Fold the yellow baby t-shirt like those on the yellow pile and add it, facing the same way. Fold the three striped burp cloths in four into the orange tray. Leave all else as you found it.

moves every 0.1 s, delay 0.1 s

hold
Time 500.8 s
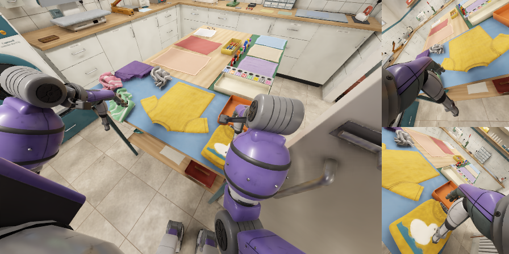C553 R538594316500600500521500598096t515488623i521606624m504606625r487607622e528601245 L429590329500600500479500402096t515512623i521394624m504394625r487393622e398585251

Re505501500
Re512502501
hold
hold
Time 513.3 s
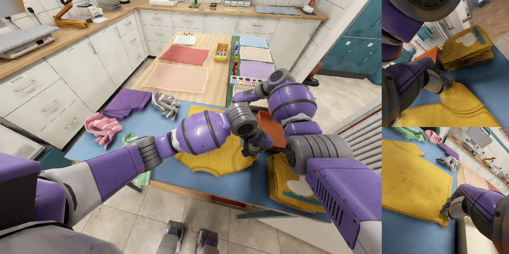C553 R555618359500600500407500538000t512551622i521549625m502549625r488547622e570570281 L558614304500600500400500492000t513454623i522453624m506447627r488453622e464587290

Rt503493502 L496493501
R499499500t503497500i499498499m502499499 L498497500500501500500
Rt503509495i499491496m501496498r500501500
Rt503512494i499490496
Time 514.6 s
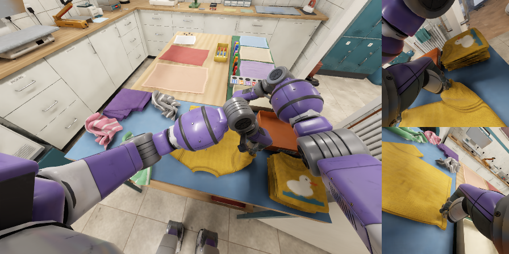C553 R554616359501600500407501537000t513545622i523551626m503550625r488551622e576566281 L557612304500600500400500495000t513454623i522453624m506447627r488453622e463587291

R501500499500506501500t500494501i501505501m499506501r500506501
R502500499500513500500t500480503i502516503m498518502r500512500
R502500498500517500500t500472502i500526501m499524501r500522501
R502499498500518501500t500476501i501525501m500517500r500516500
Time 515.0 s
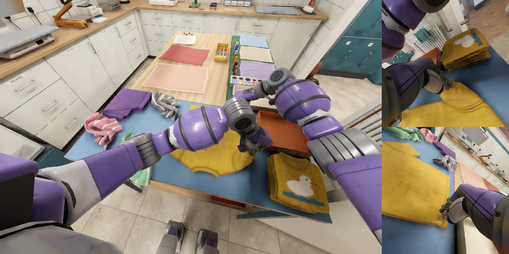C553 R555616359501600500412501548011t513533624i524557628m502562627r487559622e583567276 L557612304500600500400500495000t513454623i522453624m506447627r488453622e463587291

R502500497500518501500t501486500i499516498m502512499r500510499
R503500498501518500500t501495500i498507498r500508499
R503501498501517500500t501499500i498502498m501503499e511505486
R502502497500517500500r500504500
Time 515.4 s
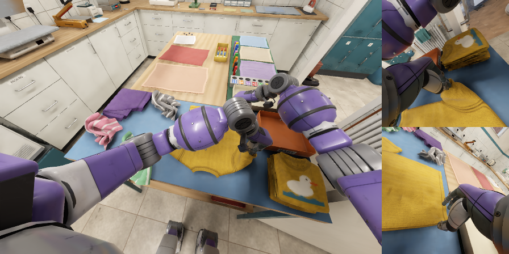C553 R556616358500600500426500567047t514515624i523578627m503577626r487574622e587570271 L557612304500600500400500495000t513454623i522453624m506447627r488453622e463587291

R502503497500517500500
R502504498500518500500t501501501i499499500m501500500 L500501500
R503503498500518500500
R502503498500517501500t501501500
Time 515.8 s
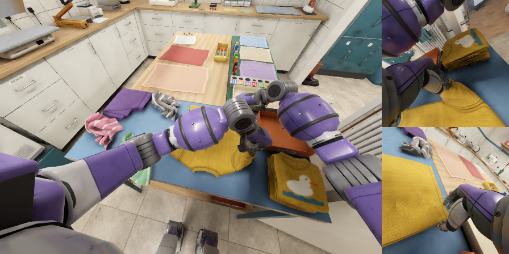C553 R557617357500600500448500586047t514515624i522578626m504578626r487578622e590574266 L557612304500600500400500495000t513454623i522453624m506447627r488453622e463587291

R501503498500518500500
R501503499500518500500
R501504499500517500500
R501503499500516500500
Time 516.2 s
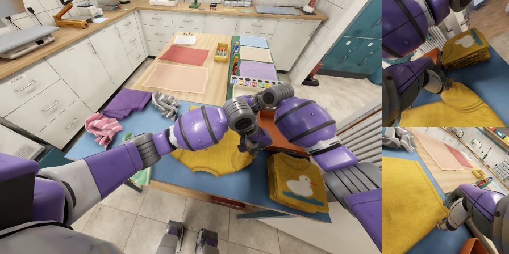C553 R558619356500600500472500596046t515516624i521577626m504578626r487578622e590577263 L557612304500600500400500495000t513454623i522453624m506447627r488453622e463587291

R500503499500512500500
R500503499500506500500
R500506499
R500509500
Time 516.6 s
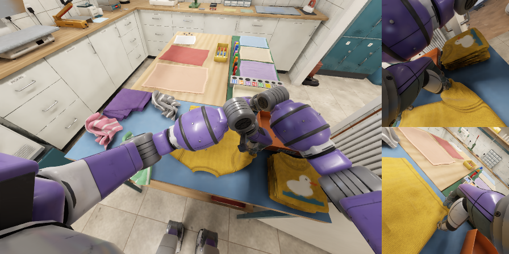C553 R558620356500600500486500599046t515516624i521577626m504578626r487578622e589578262 L557612304500600500400500495000t513454623i522453624m506447627r488453622e463587291

R500509500e501499500
R500507500e503497501
Re503497501
R500503500
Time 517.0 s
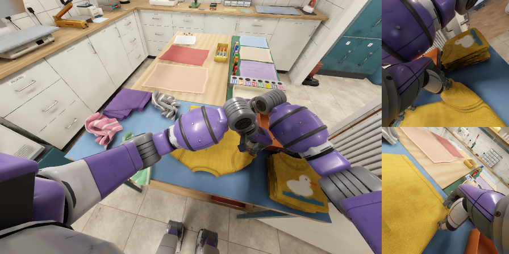C553 R558623356500600501486499599046t515516624i521577626m504577625r487578622e590578262 L557612304500600500400500495000t513454623i522453624m506447627r488453622e463587291

hold
R500503499
Rt500502500i500498500m500498500r500497500
Rt500505500i500495500m500495500r500495500
Rr500495500
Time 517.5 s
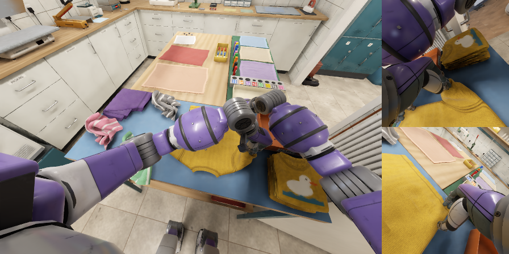C553 R558623356500600501486499599045t515517624i521576626m504576625r487576622e590578262 L557612304500600500400500495000t513454623i522453624m506447627r488453622e463587291

Ri500495500m500495500r500494500
Rt500504500i500494500m500495500r500495500
Rt500504500i500494500m500495500r500495500
Rt500504500i500494500m500496500r500494500
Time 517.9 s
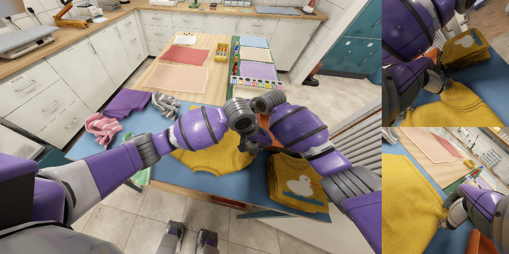C553 R558623356500600501486499599034t515521624i521570626m504570625r487569622e590578262 L557612304500600500400500495000t513454623i522453624m506447627r488453622e463587291

Rt500504500i500494500m500496500r500494500
Rt500504500i500494500m500496500r500494500
Rt500505500i500494499m500496500r500494500
Rt500505500i500493499m500496500r500494500
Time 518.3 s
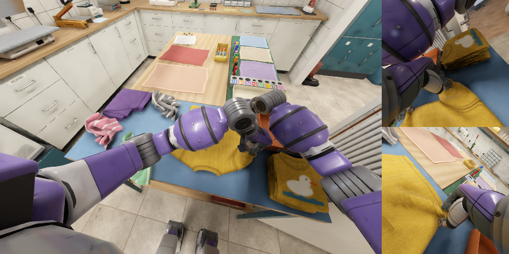C553 R558623356500600501486499599023t515525624i521563626m504564625r487561622e590578262 L557612304500600500400500495000t513454623i522453624m506447627r488453622e463587291

Rt500505500i500494500m500496501r500494500
Rt500506500m500496500r500494500
Rt500506500i500495500m500496500r500494500
Rt500506500i500494500m500495500r500494500
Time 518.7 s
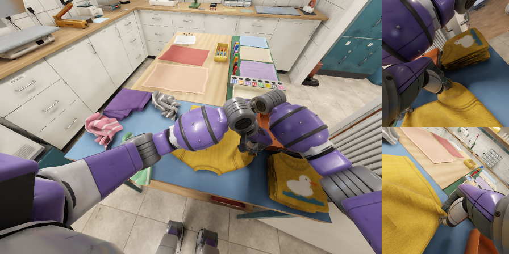C553 R558623356500600501486499599014t515530625i521558626m504559625r487555622e590578262 L557612304500600500400500495000t513454623i522453624m506447627r488453622e463587291

Rt500506500i500494500r500494500
Rt500507499i500494499m500495500r500495499
Rt500507499i500493498m500495500
Rt500507499m500495500
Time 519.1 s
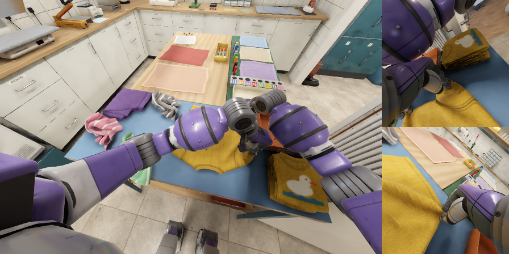C553 R558623356500600501486499599003t515535625i521552626m504554625r487548622e590578262 L557612304500600500400500495000t513454623i522453624m506447627r488453622e463587291

Rt500502500m500495500
Ri500499500m500495500
Rt500510497i499496499m500498499
Rt502526490i498487494m500495496
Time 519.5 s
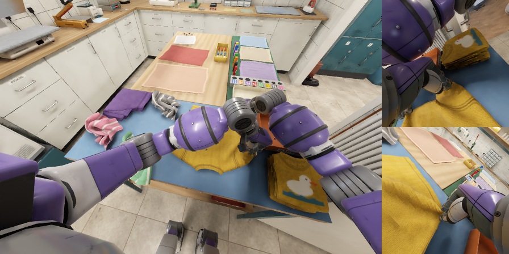C553 R558623356500600501486499599000t516535625i521551626m504549625r487547621e590578262 L557612304500600500400500495000t513454623i522453624m506447627r488453622e463587291

Rt504539481i497479489m501491494
Rt505543476i498475487m501489493
Rt505542477i498475487m501489494
hold
Rm501491495
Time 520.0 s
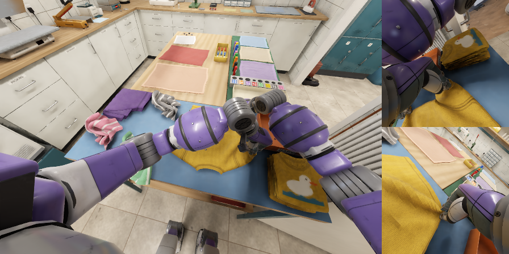C553 R558623356500600501486499599000t516538625i521552626m503546623r487547621e590578262 L557612304500600500400500495000t513454623i522453624m506447627r488453622e463587291

Ri497474487
hold
hold
R501499501499498500500 L499497502500501500500
R501496503499496500500 L498497502
